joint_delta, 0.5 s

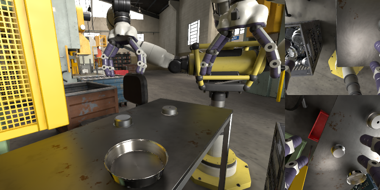R joints -12 115 35 106 117 -88 -60, 605 -587 216, 17 7 -98, 1 100 7, 144, tips 29 -89 235, 29 81 235, -29 81 235, -29 -81 235. L joints 121 1 -92 71 -63 98 -48, 668 -98 215, 0 0 -100, -49 -87 0, 202, tips 29 117 235, 29 -117 235, -29 -117 235, -29 117 235. Torso joints 337. Camera 1321 -304 257, -94 -25 -22, -25 97 -3

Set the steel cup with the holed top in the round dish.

R487456532595497587382462t500519500i500478500m500478500r500523500
